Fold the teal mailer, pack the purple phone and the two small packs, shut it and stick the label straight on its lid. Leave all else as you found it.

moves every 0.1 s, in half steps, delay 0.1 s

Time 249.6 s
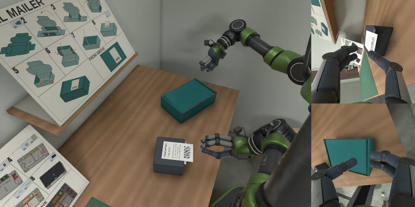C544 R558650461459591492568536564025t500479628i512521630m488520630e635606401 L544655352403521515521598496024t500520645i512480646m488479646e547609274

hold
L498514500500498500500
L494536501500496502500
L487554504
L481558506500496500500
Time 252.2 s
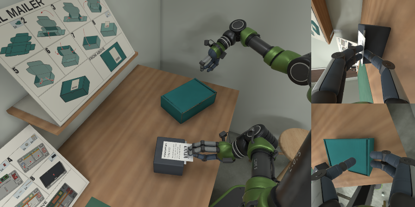C544 R558650461459591492568536564029t500476630i512522631m488522631e635606401 L534666354403521511521598497000t500508647i512492648m488492648e553610272

L527446495
L527438495t500491496i500507497m500507497
L525438495
L521440497
L519448496
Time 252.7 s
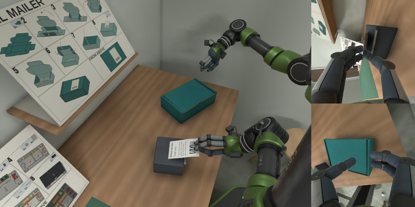C544 R558650461459591492568536564029t500476630i512522631m488522631e635606401 L539655353403521512521598497000t500507645i512493646m488494647e551609272

L514460498
L510474497
L506486499
hold
hold
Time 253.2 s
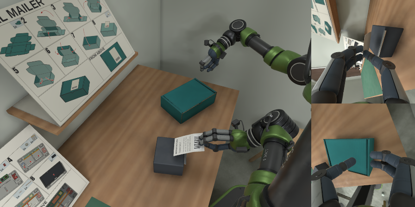C544 R558650461459591492568536564029t500476630i512522631m488522631e635606401 L541648353403521511521598497000t500507645i512493646m488494647e549609273

hold
L499496540495512493500
L496494582492524487500
L495492616488534482500
L494492626490538483500
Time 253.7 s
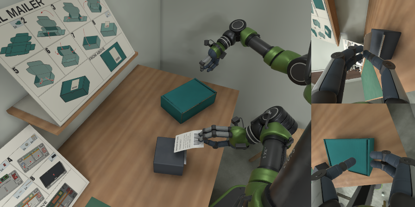C544 R558650461459591492568536564029t500476630i512522631m488522631e635606401 L541647358404524516523597494000t500507645i512493646m488494647e552610274

L494492628492538485500
L492492628494540487500
L494492626495540489500
L498494627497540490500
L504498628501540492500
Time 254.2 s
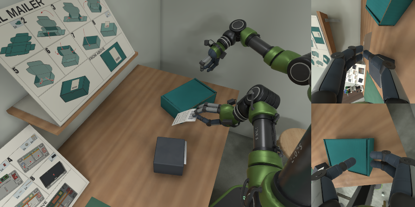C544 R558650461459591492568536564029t500476630i512522631m488522631e635606401 L540646386415536539530593480000t500507645i512493646m488494647e561613284

L510502628503540494500
L514504627504542497500
L516504625506540497500
L517506621508538499500
L516506611508534501500
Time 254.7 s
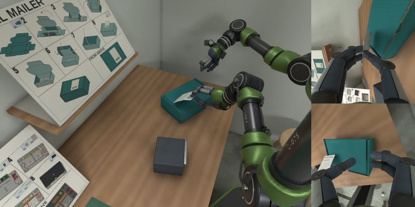C544 R558650461459591492568536564029t500476630i512522631m488522631e635606401 L542647414431538561527592473000t500507645i512493646m488494647e565615298

L514504580508526503500
L508502545504516502500
L504500517
L501500504
hold
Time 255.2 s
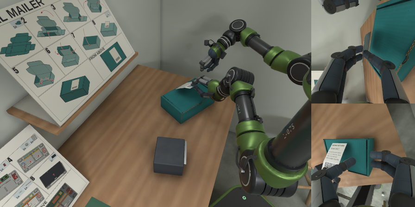C544 R558650461459591492568536564029t500476630i512522631m488522631e635606401 L544648430442535573521594472000t500507645i512493646m488494647e566615308

hold
R473506476504502486500 L502522496495500495500
R448512453509504473500 L503542494487498488500
R426518434513506461500 L503552492476498481500
R421520427515506458500 L503548490469500476500
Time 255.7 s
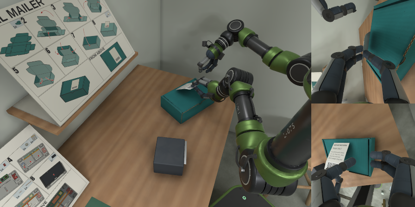C544 R555651459464593494571531564029t500476630i512523631m488522631e633606400 L545651430443538572523592470000t500507645i512493646m488494647e566615308

R419520427515506458500 L505540493465500471500
R422522430515504460500 L505538493465500471500
R437532438512504465500 L504524497474500479500
R454542448509502473500
R477550463506502485500
